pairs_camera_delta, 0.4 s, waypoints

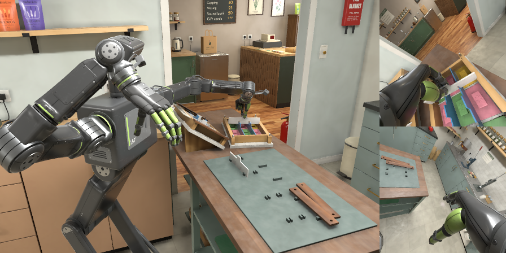R -83 22 753, 3 93 37, 91 13 -38, 96, tips 15 -12 123, 21 106 124, 4 106 125, -13 107 122, -28 104 102. L 320 -64 1745, -1 91 41, 4 41 -91, 0, tips 15 -40 124, 24 -54 126, 6 -54 125, -10 -42 56, -22 -42 51. Base. Camera 687, -3 -93 -36

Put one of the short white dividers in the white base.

R: position x=+0 y=+0 z=+0 thumb thumb_x=+0 thumb_y=+0 thumb_z=+0 | L: position x=-3 y=+6 z=+3 rotation rx=+0.0 ry=+0.9 rz=-2.3 thumb thumb_x=+2 thumb_y=-20 thumb_z=-8 index index_x=-2 index_y=+10 index_z=-4 middle middle_x=-1 middle_y=+9 middle_z=-4 ring ring_x=+0 ring_y=+0 ring_z=+0 little little_x=+1 little_y=+1 little_z=+1 | base forward=+0 left=+0 turn_left=+0.0
